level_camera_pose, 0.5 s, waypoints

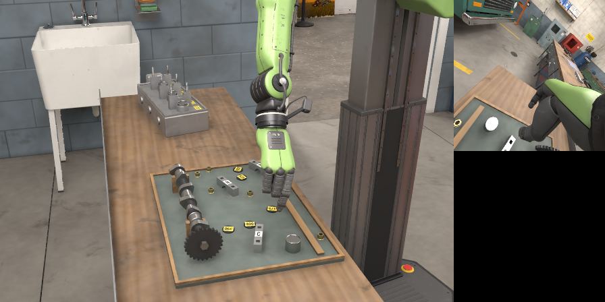R 94 549 936, -9 100 2, 12 3 -99, 28, tips 15 17 124, 15 77 125, 7 43 74, -10 40 66. Base. Camera 1562, -1 43 90, 100 1 0
R524637484491600502512503401028t500500500i500500500m500500500r500500500 B500500500

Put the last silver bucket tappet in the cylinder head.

R531639489504600504519503402028m500500499
